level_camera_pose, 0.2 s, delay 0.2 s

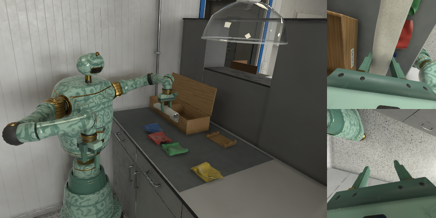R -301 604 896, 0 100 1, 87 1 -50, 68. L 45 557 1505, 1 100 -1, -88 0 -48, 46. Base. Camera 1644, 2 34 94, 100 -5 0
R425651474500600501587501450068 L511639626501600499412500452046 B500500500

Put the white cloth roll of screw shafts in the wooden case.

R424651474 L517637637501600500412500452036
